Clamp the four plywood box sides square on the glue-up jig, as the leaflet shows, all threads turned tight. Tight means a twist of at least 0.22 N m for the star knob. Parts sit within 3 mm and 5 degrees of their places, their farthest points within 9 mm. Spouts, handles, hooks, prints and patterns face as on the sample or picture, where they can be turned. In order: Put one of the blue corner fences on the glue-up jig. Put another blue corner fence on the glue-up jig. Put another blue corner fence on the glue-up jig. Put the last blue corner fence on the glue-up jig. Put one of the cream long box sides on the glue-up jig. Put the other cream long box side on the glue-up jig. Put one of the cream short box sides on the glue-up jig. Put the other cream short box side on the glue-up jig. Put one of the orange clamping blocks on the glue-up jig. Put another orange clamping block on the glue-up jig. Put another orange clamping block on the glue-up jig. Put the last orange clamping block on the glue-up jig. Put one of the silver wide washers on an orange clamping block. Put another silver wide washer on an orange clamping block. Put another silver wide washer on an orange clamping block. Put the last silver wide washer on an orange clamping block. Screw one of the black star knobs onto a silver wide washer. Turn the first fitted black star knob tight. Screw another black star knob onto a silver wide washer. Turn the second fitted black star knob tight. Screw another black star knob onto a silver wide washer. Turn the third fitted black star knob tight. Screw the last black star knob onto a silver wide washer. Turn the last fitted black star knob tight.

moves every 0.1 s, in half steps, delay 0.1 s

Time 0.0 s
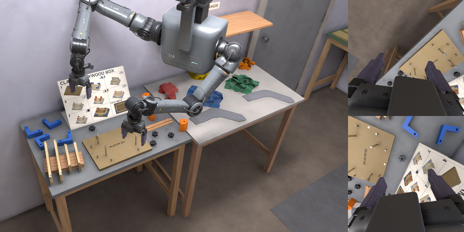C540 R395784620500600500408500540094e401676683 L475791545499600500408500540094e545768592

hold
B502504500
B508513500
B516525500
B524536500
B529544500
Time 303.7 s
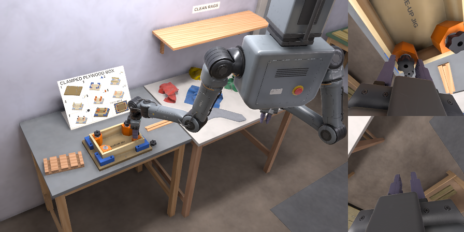C540 R653800608500600500600500499022e702744532 L473830596501600500482500598047e546753548

L500500500499384502500
L500500500500382500500
L500500500500382500500
L500500500500384500500
L500500500499384502500
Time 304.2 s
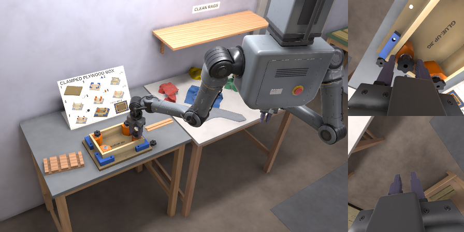C540 R653800608500600500600500499022e702744532 L473830596500600501407500537047e548752555

L500500500498384499500
L500500500498384499500e495484550
L498498499499384502500
L501500498500384500500
L502500501500392500460
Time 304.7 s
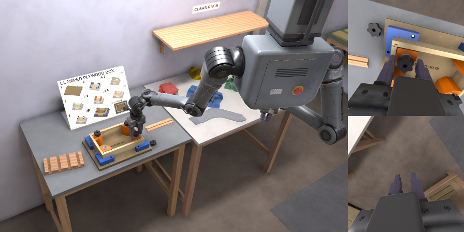C540 R653800608500600500600500499022e702744532 L473830596500600501434500425047e548746573

L500500503498432499460
L500500500498478499460
hold
hold
L499500502500500500466
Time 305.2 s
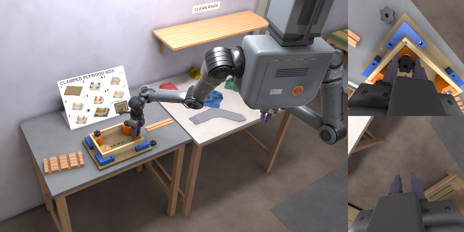C540 R653800608500600500600500499022e702744532 L473830596500600500459500409033e547744578

hold
hold
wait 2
L497500500500550500500e505516468
L497500500500600500500
L497500500500618500500
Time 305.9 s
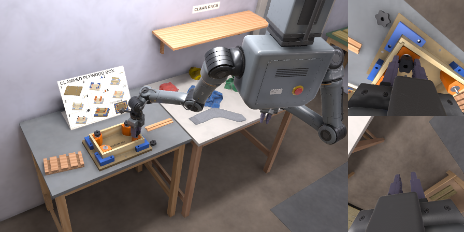C540 R653800608500600500600500499022e702744532 L473830596500600500430500429033e547747572

L497500500502620501500
L497500500502620501500
L499500502500620500500
L499500502500620500500
L499500502500620500500
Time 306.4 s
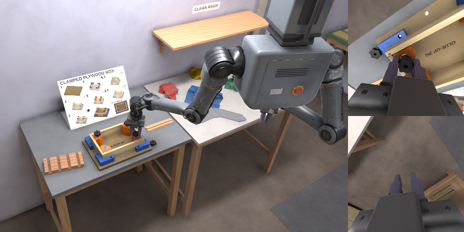C540 R653800608500600500600500499022e702744532 L473830596500600500406500533033e548751558

L499500502500620500500
L499500502502618501500
L499500502502618501500
L499500502500618500500
L500500500500618500500
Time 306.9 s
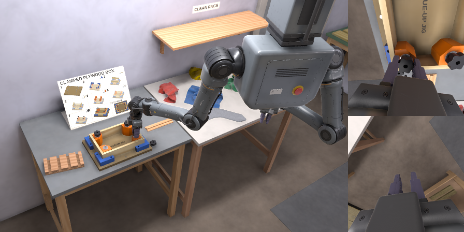C540 R653800608500600500600500499022e702744532 L473830596500600500489500599033e546753549

L500500500502618501500
L500500500500618500500e476498473
L500500500500620500500
L500500500500620500500
L500500500500618500500
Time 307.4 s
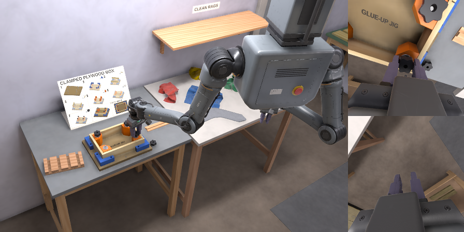C540 R653800608500600500600500499022e702744532 L473830596500600500585500553033e540752543

L500500500500618500500
L500500500500618500500
L500500500500618500500
L500500500500618500500
L500500500500618500500
